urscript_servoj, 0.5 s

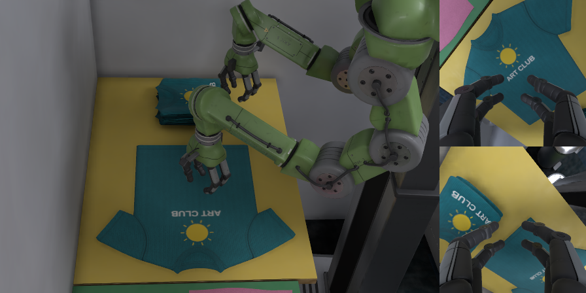R joints 20 -41 46 105 124 142 -36, 304 -282 163, 0 0 -100, -76 64 0, 37, tips 18 -31 146, 18 23 145, -18 23 145, -18 -23 145. L joints -22 -24 49 86 125 142 -73, 390 72 163, 0 -1 -100, 77 -64 1, 38, tips 18 31 146, 18 -23 144, -18 -24 145, -18 23 144. Torso joints 829. Base. Camera 406 1102 1293, -3 -71 -70, -100 -1 6
servoj([0.3569, -0.7202, 0.8036, 1.8378, 2.1667, 2.4823, -0.6285]) # right
rq_move(180) # right
set_thumb([0.018, -0.031, 0.146]) # right
set_index([0.018, 0.023, 0.145]) # right
set_middle([-0.018, 0.023, 0.145]) # right
set_ring([-0.018, -0.023, 0.145]) # right
servoj([-0.3807, -0.4255, 0.8540, 1.4933, 2.1810, 2.4744, -1.2814]) # left
rq_move(178) # left
set_thumb([0.018, 0.031, 0.146]) # left
set_index([0.018, -0.023, 0.144]) # left
set_middle([-0.018, -0.024, 0.145]) # left
set_ring([-0.018, 0.023, 0.144]) # left
set_torso([0.829])
set_base([0.000, 0.000, 0.0000])

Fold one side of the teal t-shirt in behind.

servoj([0.1953, -0.6688, 0.7266, 1.7940, 2.2604, 2.3571, -0.7082]) # right
rq_move(156) # right
set_thumb([0.018, -0.033, 0.147]) # right
set_index([0.018, 0.033, 0.147]) # right
set_middle([-0.018, 0.033, 0.147]) # right
set_ring([-0.018, -0.033, 0.147]) # right
servoj([-0.2861, -0.5167, 0.7254, 1.6612, 2.2490, 2.3770, -0.9818]) # left
rq_move(154) # left
set_thumb([0.018, 0.033, 0.147]) # left
set_index([0.018, -0.033, 0.146]) # left
set_middle([-0.018, -0.033, 0.147]) # left
set_ring([-0.018, 0.033, 0.146]) # left
